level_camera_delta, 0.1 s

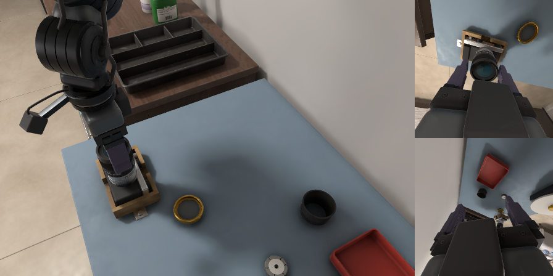R 308 334 94, -18 85 50, -48 37 -80, 94. L -171 432 347, 0 100 0, 52 0 -86, 68. Base. Camera 552, -1 76 65, 100 1 0

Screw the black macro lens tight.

L500500500500503500482 B500500500
